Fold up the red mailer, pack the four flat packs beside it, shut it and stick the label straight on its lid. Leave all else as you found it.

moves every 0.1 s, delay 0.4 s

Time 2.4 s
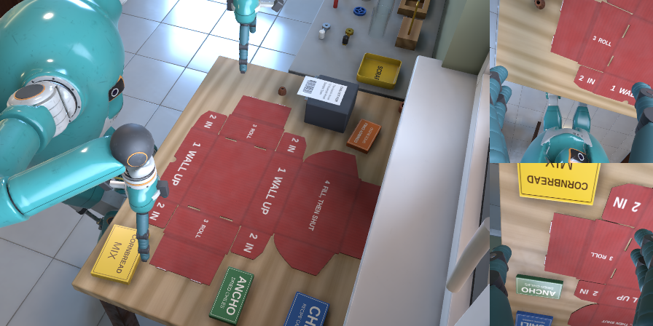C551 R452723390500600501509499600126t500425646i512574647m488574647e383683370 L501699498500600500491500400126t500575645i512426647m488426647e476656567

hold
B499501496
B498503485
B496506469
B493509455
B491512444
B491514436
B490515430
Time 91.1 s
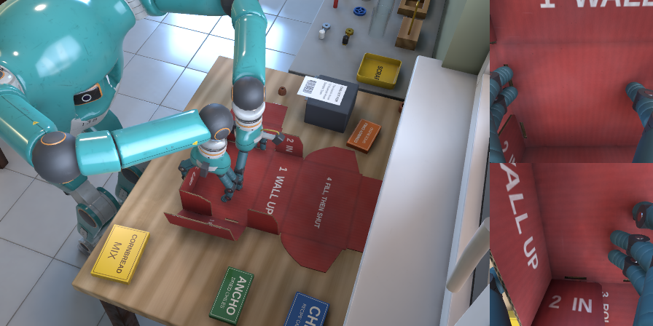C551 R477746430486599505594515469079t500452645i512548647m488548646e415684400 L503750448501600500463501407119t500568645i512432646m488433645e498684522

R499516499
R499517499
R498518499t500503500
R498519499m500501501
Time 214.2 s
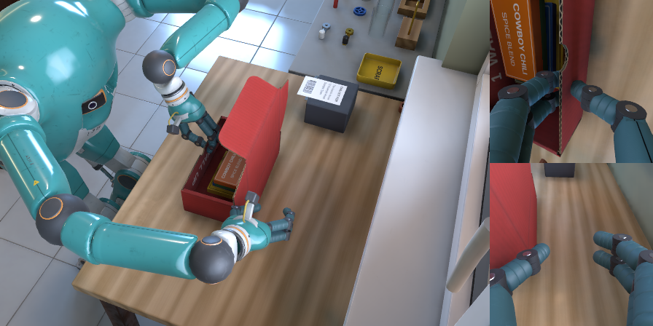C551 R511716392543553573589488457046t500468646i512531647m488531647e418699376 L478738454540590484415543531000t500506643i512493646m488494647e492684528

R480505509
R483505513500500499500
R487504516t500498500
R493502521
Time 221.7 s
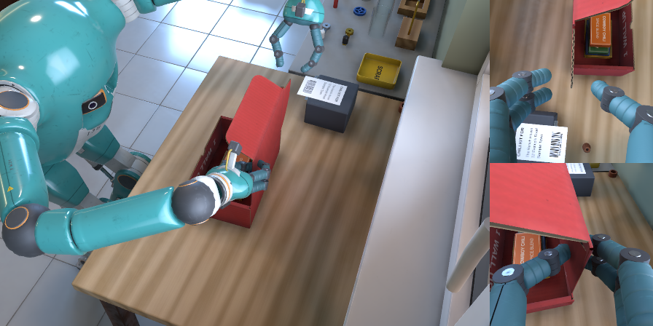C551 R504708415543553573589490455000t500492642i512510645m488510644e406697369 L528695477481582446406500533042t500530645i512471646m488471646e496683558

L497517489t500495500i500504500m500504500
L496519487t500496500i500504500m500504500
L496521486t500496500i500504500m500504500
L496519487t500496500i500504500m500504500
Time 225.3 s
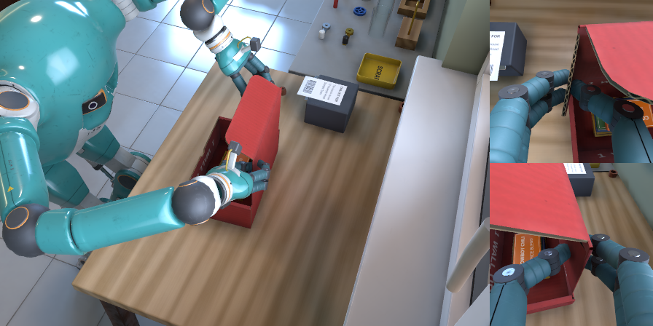C551 R504708415543553573589490455000t500492642i512509645m488510645e406697369 L511707464563572473458502409000t500506645i512492647m488490647e493674552

Ri500478488m500478488 L494501501502529495500t500517501i500488498m500487500
L494501501501528495500i500489498m500491500e495508528
L495501502501528496500i500494498e494507527
L496501502501529496500e494507525
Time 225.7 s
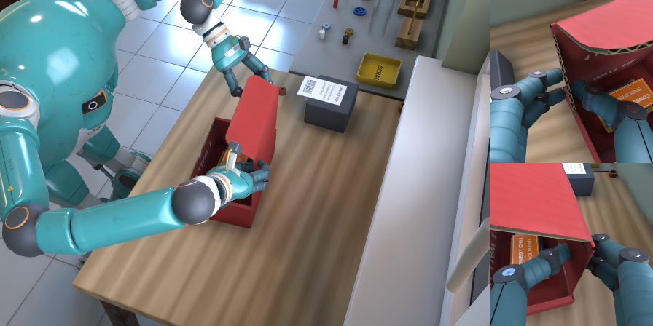C551 R504708415543553573589490455000t500492642i512509645m488510645e406697369 L508707464556568452429509430008t500510645i512484648m488486647e493677563

L498501502500529497500t500501500i500504499e496510519
L500500503500529498500i500508499
L502500504500529498500i500510499
L503500503500529498500i500510499
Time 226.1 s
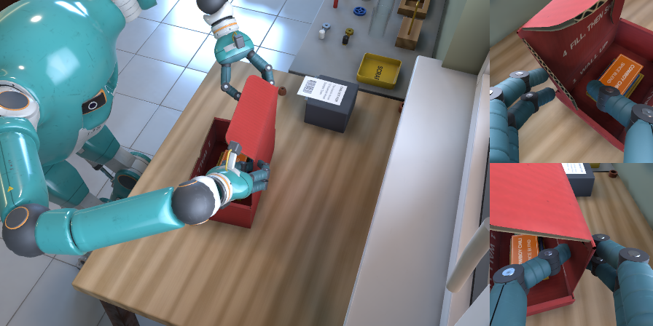C551 R504708415543552573589490455000t500492642i512509645m488510645e406697369 L506708465536566434408516466038t500526646i512467646m488475647e491681576

R500505502 L503501503501527499500i500509500
R498505502498497497500 L496505503501518500500
R494505504495493493500 L489509504
R491506506494492492500 L486510505i500501501
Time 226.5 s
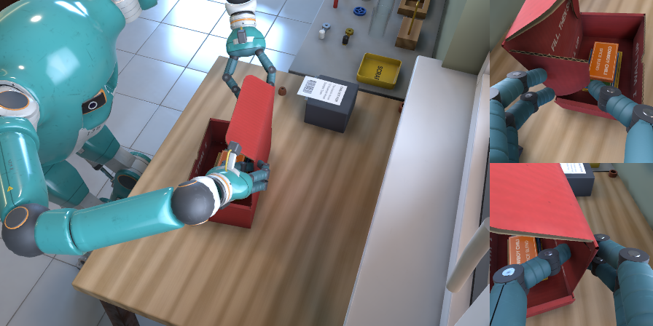C551 R503708414543553573589490455000t500492642i512509645m488510645e405697369 L505708467508565425402520507038t500527646i512468645m488474647e490686583

R490506507494492491500 L487511505i500500502
R489507507494492490500 L488511504501500501500i500498502
R488508508494492490500 L488512504501500502500i500497502
R488509508493492491500e488500496 L489512504501500503500i500496501
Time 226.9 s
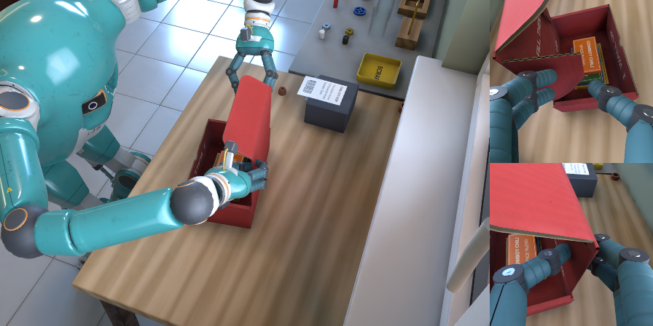C551 R502708415542553574590484460000t500492642i512510645m488510645e405697369 L503709468489565425408521532034t500527646i512477645m488474647e492691582

R489510508493492491500e488500496 L490513504i500495501
R489512508493491490500e490502497 L492513504501501502500i500494501e498502504
R489513507493491490500 L493513504501501503500i500494501e498501505
R490513506493492490500 L494512503501500503500i500494501e498501505
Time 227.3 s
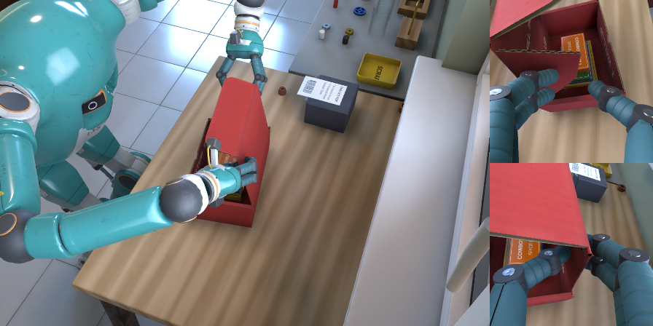C551 R497709417542552574590467472000t500492642i512510645m488509645e400699367 L497713470488566425407520532033t500527646i512478646m488474647e490691586

R490515507493492490500 L494516504i500494501
R491516507493491490500 L495515503501500502500
R492515506493491490500i500480490m500480489 L496515502501500503500i500495501
R494514505494493492500 L498512501
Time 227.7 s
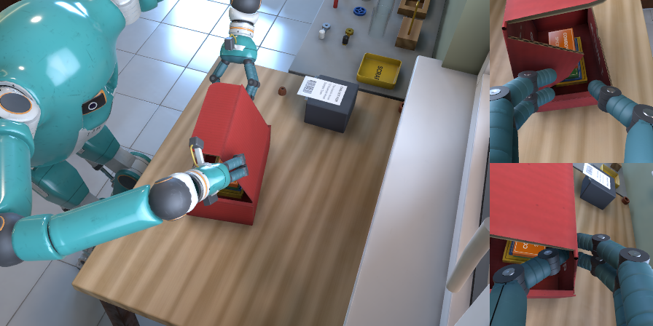C551 R492712419542552574586451486000t500491643i512509644m488509644e395698366 L493719472485566426407516533034t500527646i512476646m488474647e489693588

R496511503496495494500 L499509500501500501500
Rt500525485i500481491m500481491 L499504500
R500505502499499500500 L500502500500500501500
hold
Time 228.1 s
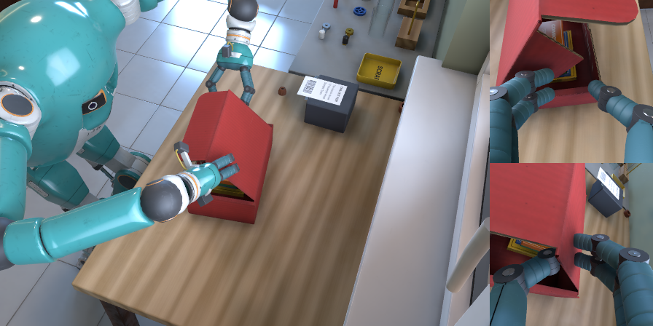C551 R488716421542552574578437500000t500490644i512508644m488508644e391700364 L490725474483566427406512533036t500527646i512474647m488474647e488695590

R501504501 L501500499
hold
L501499500t500504500i500493501m500496500
L503493507t500507500i500489500m500493500
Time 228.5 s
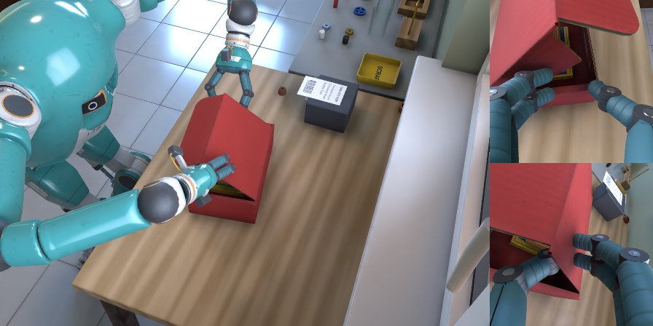C551 R486718422542552574574433506001t500490644i512508643m488508644e389701364 L490728474482567427406511533036t500527646i512473647m488474647e488696590

L506483513i500488500
L507466513501500500500t500504500i500490500m500496500
L506452508504500499500i500496500
L502449497514498498500i500503500
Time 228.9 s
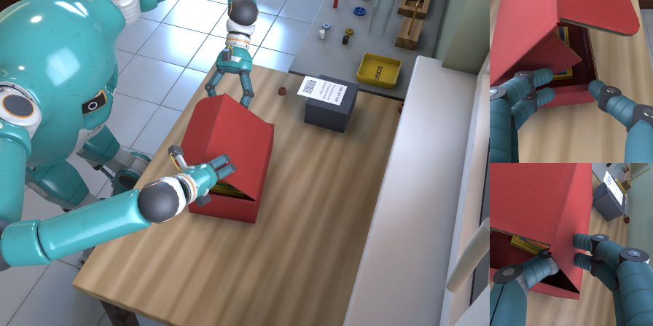C551 R486718422542552574574433506001t500490644i512508644m488508644e389701364 L490728475482567427406510533038t500528646i512472647m488474647e488696590

L497452483525496496500i500505500
L491468464531494495500i500505500
Rt500526484i500482492m500482491 L486485449533493494500e506454398
L483498442533493494500e490457391
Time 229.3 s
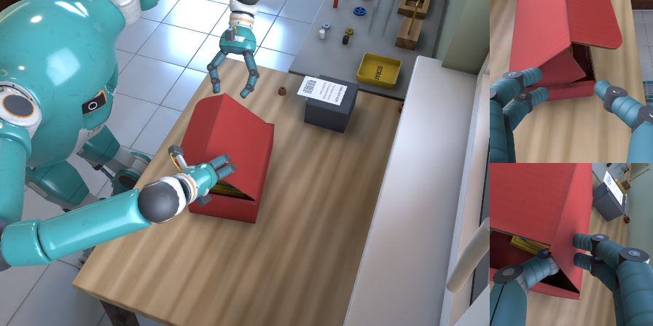C551 R486718422542552574574433506001t500490644i512508644m488508644e389701364 L492714479483568429406510533052t500534646i512461647m488468647e487691592

L482505443531494494500e472460395
L484511450524495495500e465472413
L487513459516497496500e469489434
L493511474507499498500e482500462
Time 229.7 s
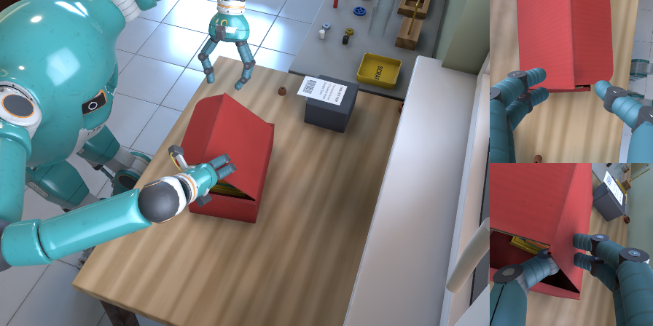C551 R486718422542552574574433506001t500490644i512508644m488508644e389701364 L489699467492592462404503528050t500534646i512466647m488467647e492673558

L497507487
hold
L501501499500500500500
hold
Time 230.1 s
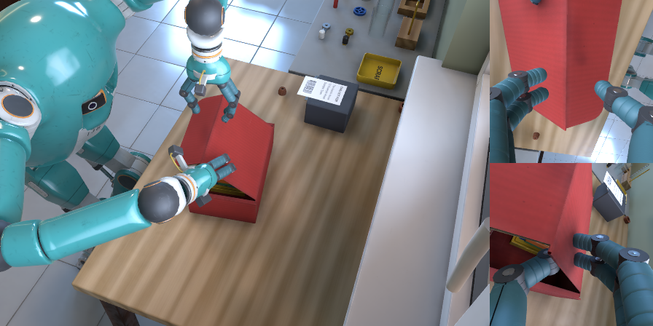C551 R486718422542552574574433506001t500490644i512508644m488508644e389701364 L482703446500600498402500522050t500534646i512466647m488467647e479661519

hold
L499508501499499498500
Rt500527483i500483492m500482492 L498516502499499496500
L498518503499500495500
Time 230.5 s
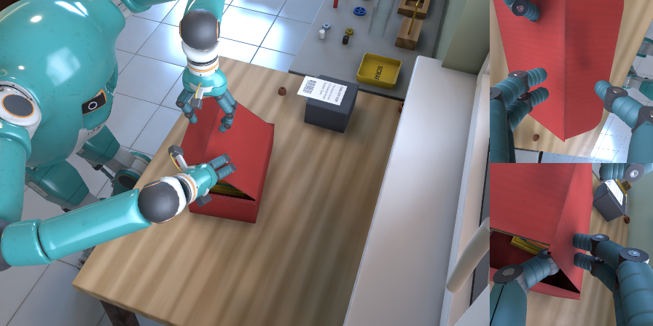C551 R486718422542552574574433506001t500490644i512508644m488508644e389701364 L481704443501600500402501522050t500534646i512466647m488467647e477662515

L498517502498500493500
L499515501497500489500
L502513500497500487500
L506512499498500490500
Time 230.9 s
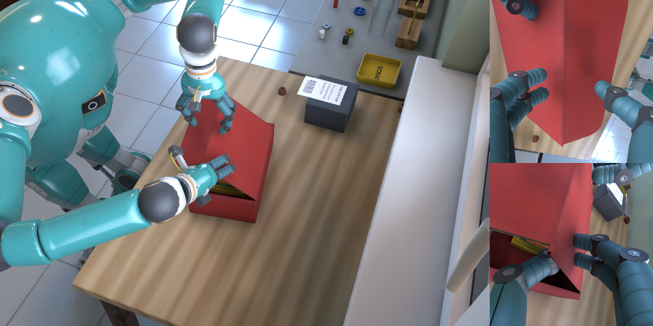C551 R486718422542552574574433506001t500490644i512508644m488508644e389701364 L480708443504600500402504521050t500534646i512466647m488467647e478663516

L510512498499500494500
L513511498500500500500
L513510498501500504500
L510507498501500505500i500501500
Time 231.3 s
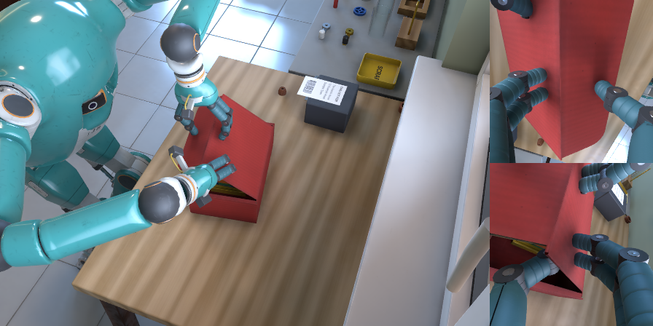C551 R486719422542553574574433506001t500490644i512508644m488508644e389701364 L480714443519598496404520521050t500534646i512466647m488467647e479662519

Rt500527482i500484493 L506505499501500503500i500501500
Lt500498500i500502499
hold
Lt500497499
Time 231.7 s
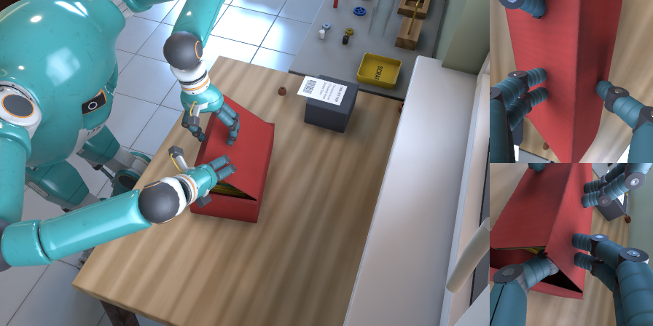C551 R486719422542553574574433506001t500490644i512508644m488508644e389701364 L485718442522598495405522521052t500535646i512466647m488467647e481664519

hold
Lt500496500
Rt500522487i500488495m500486494 Lt500497500m500502500
Rt500508496i500496498m500495498 L501504500500499500500t500494499i500504500m500505499
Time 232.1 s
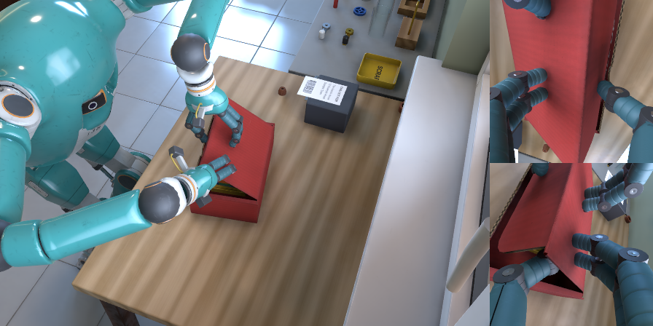C551 R487719422542553574574433506001t500490644i512508644m488508644e389701364 L486718442519598496404520521052t500536646i512467646m488467647e481665519

R501501501500498500500t500499500i500501500m500501500 L501505500500499499500
R503503503499492499500t500498500i500502500m500502500 L501507500500499498500
R505506504499487499500t500498499i500504500m500504500 L501507500
R503507502500489499500t500497499i500505500m500504500
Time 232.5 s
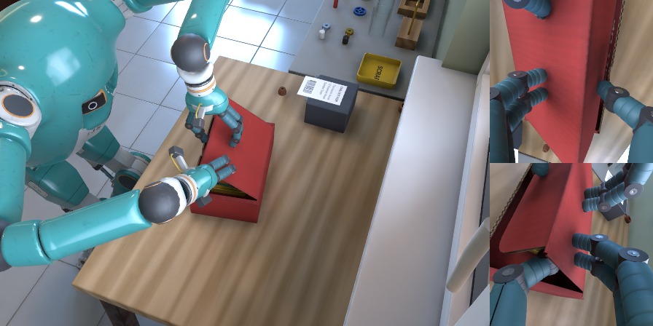C551 R487719422542553574574433506001t500490644i512508644m488508644e389701364 L486718442519598496404520521051t500535645i512467646m488467647e481665519

R499507497500495500500t500489500i500513502m500512502 L501504500m500503500
R496506491t500487500i500514502m500514502 Li500502500
R496505487t500488501i500512502m500514502 Lt500496499m500502500
R496503484i500505501m500506501 Lt500497500i500502500m500502500
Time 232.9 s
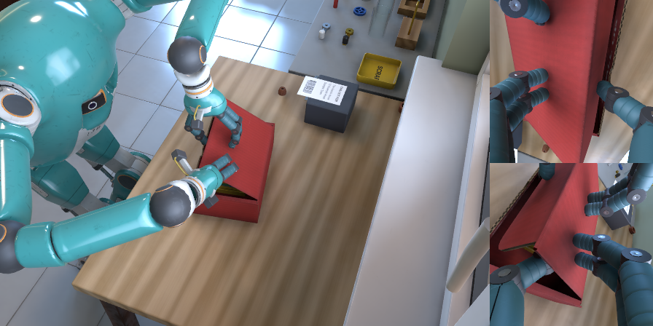C551 R487720423533553578571432516009t500485644i512510644m488511644e394704365 L486720442522597495405523520050t500535645i512468646m488468646e481665519

R497500480t500500501m500501501 Li500501500
R494495475t500503500 Lt500496500
R491492471m500499500 Lt500495499i500502500
R490490469e491491498 L501502500500500500500t500494499
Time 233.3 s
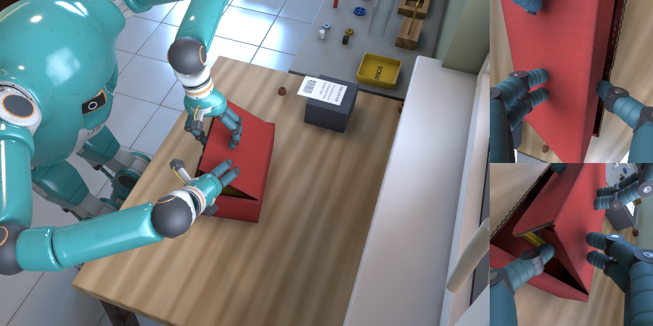C551 R486722419531553579571432518036t500472645i512524646m488526646e394705365 L486720442522597495405523519050t500535645i512468646m488468646e481665519

R490490469t500501500e492491499
R491491473e495493499
R493494480
R496497489 L502503500t500496500
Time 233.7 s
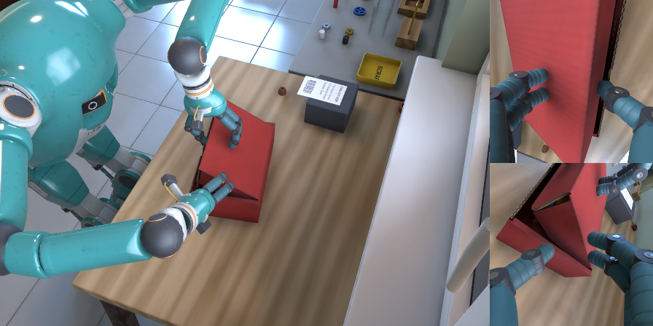C551 R483720408531553579571432517035t500473645i512525646m488525647e391704364 L486720442522597495405522520050t500536645i512468646m488468646e481665519

R499497496
Li500501500m500501500
Lt500497499
hold
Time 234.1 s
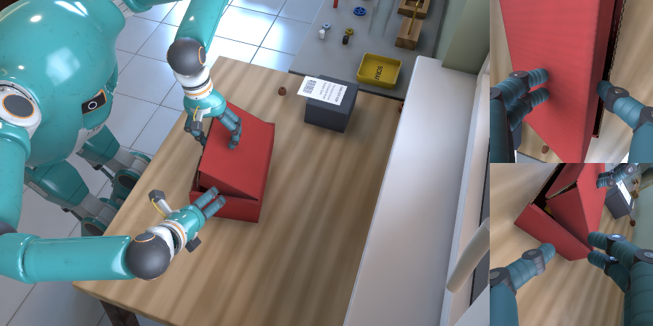C551 R479717397531553579571432517034t500474645i512525646m488525647e388702364 L486720442522597495405523520050t500535645i512468646m488468646e481665519

R501500500
Lt500496499
L501503500t500493499i500502500m500502500
L498508501500500496500
L494514502499499492500
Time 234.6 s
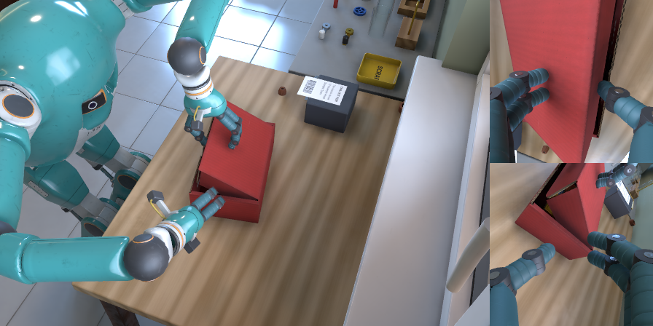C551 R479716397531553579571432518034t500474645i512525646m488525647e388701364 L486720442522597495405523520050t500536645i512468646m488468646e481665519

L493517502499499494500
L494515502i500503500m500503500
L497511501502500507500t500496500
L498509501503500515500
L499507501504500519500
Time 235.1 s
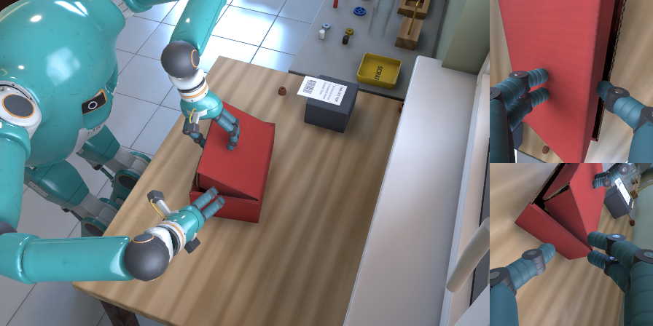C551 R479716397531553579571432518034t500474645i512525646m488525647e388701364 L484723442529596494406529519050t500535645i512468646m488468646e481664519

L500506500504500519500t500495499m500505499
L500505500503500515500
L500504500502500509500t500497500
L500503500501500505500t500501500i500501500m500499500
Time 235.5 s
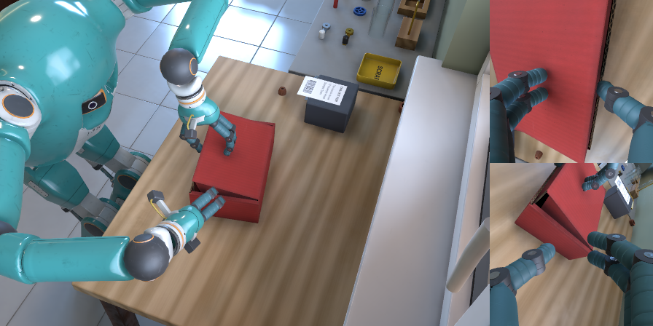C551 R479716397531553579571432518034t500474645i512525646m488525647e388701364 L482727443521598495404522519050t500534645i512467647m488467647e482668519

Lt500504501i500498501m500496501
hold
Li500498501
Li500498500
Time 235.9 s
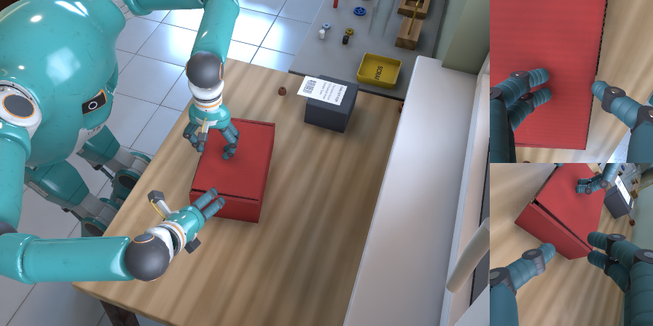C551 R479716397531553579571432518034t500474645i512525646m488525647e388701364 L482729443501600500402501519043t500530645i512469646m488471646e484673518

L500500500500500500500i500498500m500498500
hold
Lm500498500
hold
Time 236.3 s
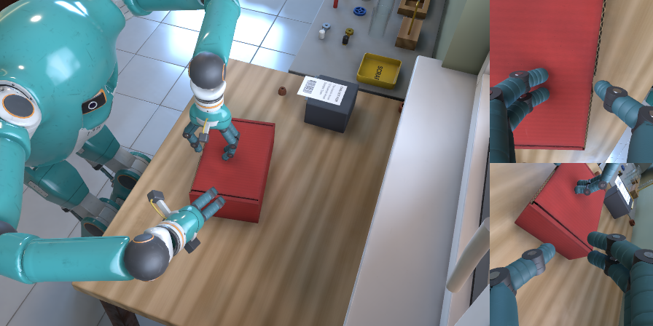C551 R479716397531553579571432518034t500474645i512525646m488525647e388701364 L482729443499600500402499520049t500534646i512468647m488468646e485674517

Li500500501
Li500501500m500500501
Lm500501500
Lm500501500
hold
L500501500500500501500
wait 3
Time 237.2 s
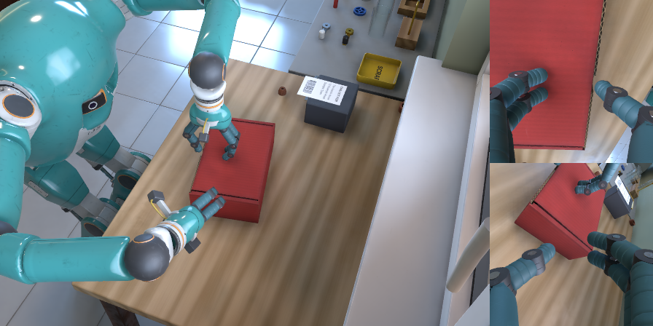C551 R479716397531553579571432518034t500474645i512525646m488525647e388701364 L482729443499600500402499520050t500534646i512467647m488467647e485674518

L500503500
L500505500
L500507500
L500507500
L500508500i500499500
L500500500
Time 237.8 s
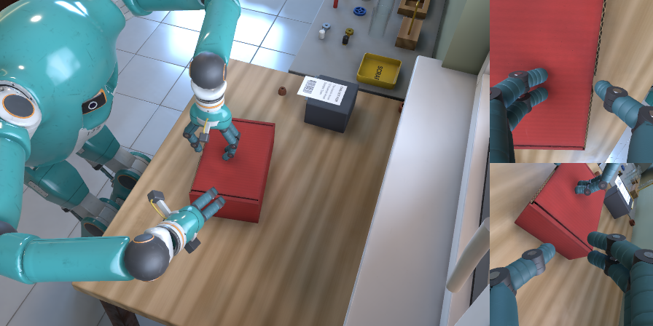C551 R479716397531553579571432518034t500474645i512525646m488525647e388701364 L482729443499600500402499520050t500534646i512467647m488467646e485674518

Lm500500501
hold
hold
L500501500500500500500
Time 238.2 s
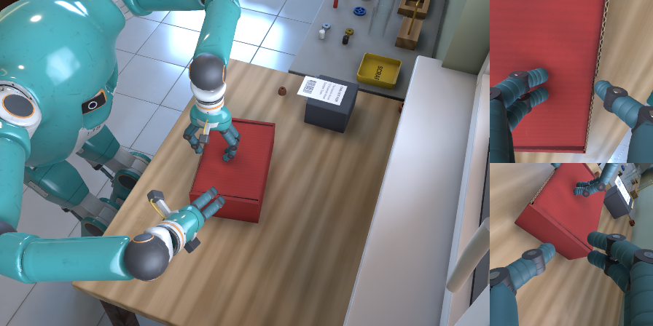C551 R479716397531553579571432518034t500474645i512525646m488525647e388701364 L482730443500600499402500519049t500534646i512468646m488467646e485674518

hold
R500500499t500505500i500496500m500495500 L500499500t500495500i500505500m500505500
R498501495t500510500i500490500 L500494500i500510500
R497501491499499499500t500505500i500494500m500495500 L500488500t500495500i500505500m500505500
R497500489496497496500t500505500i500496500m500495500 L500482500t500494500i500505500m500505500
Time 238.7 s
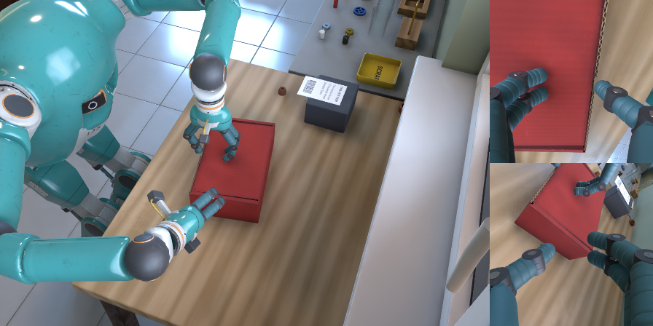C551 R479716397531553579571432518034t500474645i512525646m488525647e388701364 L482730443499600500402499520050t500534646i512467646m488467647e485674517

R497500489491494492500t500503500i500497500m500495500 L501478502499500497500t500495500i500503500m500505500
R497501489484488486500t500503499m500497499 L502476508495502485500t500496499
R496500490479483482500t500512495i500490497m500491497 L504477515490504474500t500487495i500511497m500510497
R496499491477480481500t500504499i500497499m500496499 L507482522488505468500t500495498i500503499m500504499
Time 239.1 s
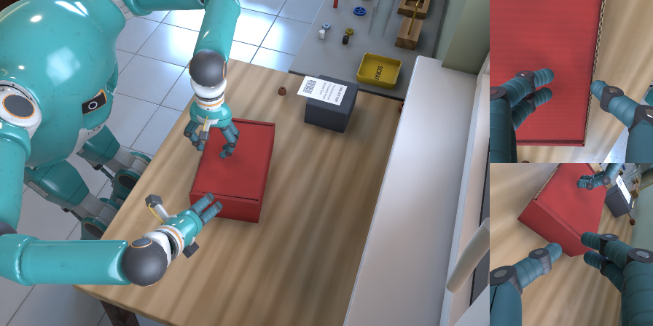C551 R478717394531553579570431519021t500481645i512518646m488520647e388701364 L482727443499600500402499520039t500529646i512474646m488472647e484673517

R497500491476478481500t500509497i500493498m500492498 L510488526489505466500t500502502i500499501m500499501
R497500490476477482500t500494503i500504502m500503502 L511494527490505467500t500506503
R497500490477476483500e502492501 L512498527490504467500e503496525
R497500490477475485500 L513499528490504466500t500502500m500499500e504502518
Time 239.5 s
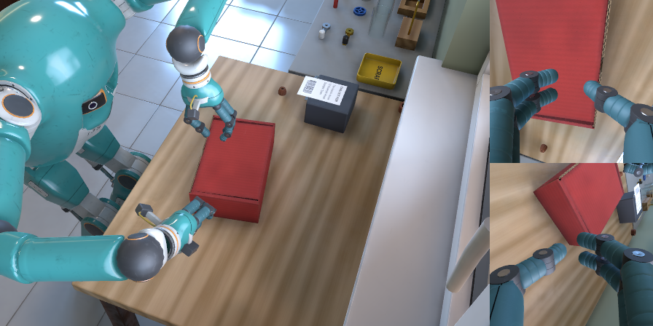C551 R477717389530565570546426549007t500489643i512512645m488513645e389700364 L484717447526596489406528522022t500519643i512481645m488480645e484665524

R497500490477474487500 L513500527491503466500e504503510
R497500490478472488500 L511500524492502468500
R497501491478472489500 L509500520494502474500e500501496
R497501491478471491500 L506500513496502483500e499499497
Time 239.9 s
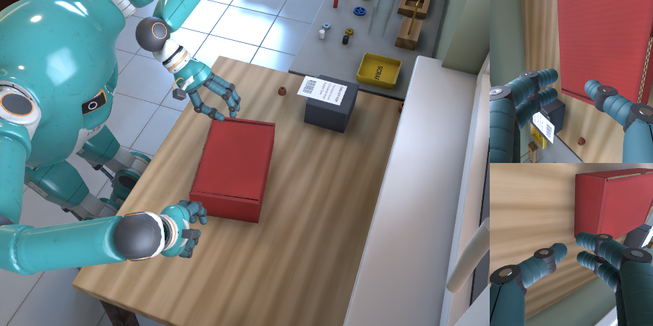C551 R475717385528579554504443582011t500486645i512514646m488514646e389698364 L491713459568568472434573519029t500523646i512478647m488477647e484658539

R497500490478471493500 L503499506497501491500e499500496
R497500490479470494500 L501500502499500496500
R497501491479469495500
R497501491479469497500
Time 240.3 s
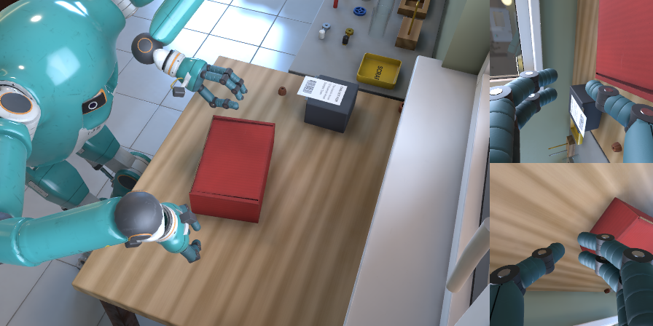C551 R474718380524590536459476588014t500484645i512515647m488515647e391696365 L496712468588530464472595511030t500524645i512478647m488477647e485659541

R497501491480469499500
R498501492482471501500
R498501493485476502500
R498500495490484501500
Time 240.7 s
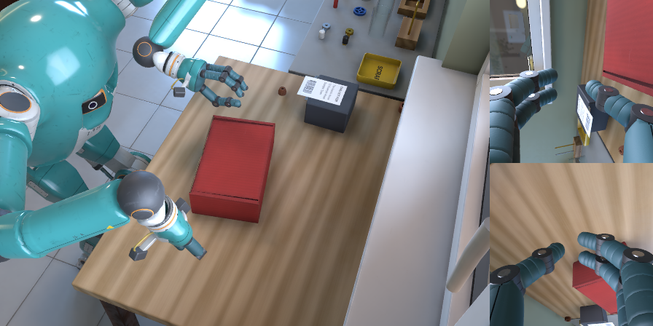C551 R473718375521596516422507563014t500484645i512515647m488515647e392694365 L496712469590524463478597509030t500524645i512478647m488477647e485659540

R499500497495492501500
hold
hold
hold
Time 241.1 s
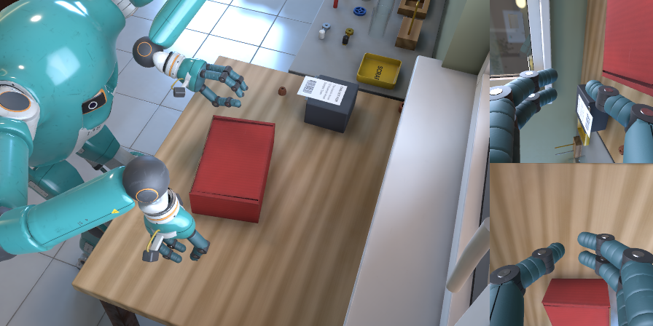C551 R472719371517598499405517525014t500484645i512515647m488515647e394694366 L496712469590524463477597509030t500524645i512478647m488477647e485659540

hold
hold
R499500501
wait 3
B500502500
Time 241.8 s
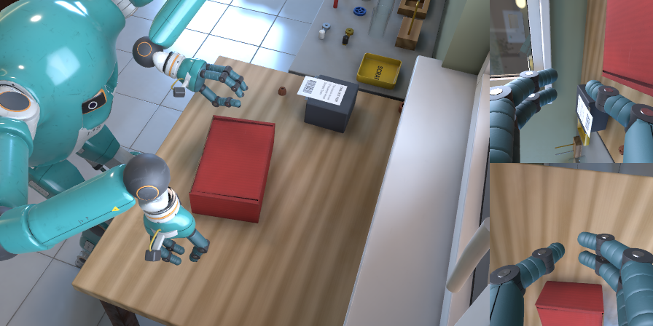C551 R471719371517599497404517520014t500484645i512515647m488515647e394694366 L496712469590524463477597510030t500524645i512478647m488477647e485659540

B501506500
B503511500
R501499501 L501500501 B504517501
B505522501
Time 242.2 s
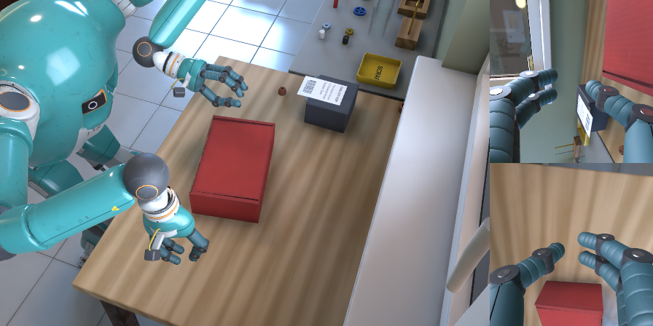C551 R471719371517599497404517520014t500484645i512515647m488515647e394694366 L496712469590525463477597510030t500524645i512478647m488477647e485659540

B505527501
B506530501
B507533501
B507535501
